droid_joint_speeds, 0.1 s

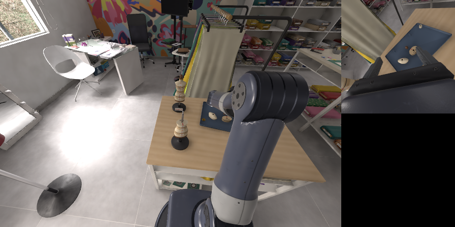R joints 1 32 92 96 -28 115, 647 -111 1057, 70 -48 -53, -64 -74 -18, 96. Torso joints 507. Base. Head 6 45. Camera 22 161 1534, 70 7 -71, 10 -100 0

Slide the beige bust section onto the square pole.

[0.45, 0.45, -0.29, -0.68, 0.72, -0.02, 0.12, 0.000, 0.000, 0.000, 0.00, 0.00, 0.00]
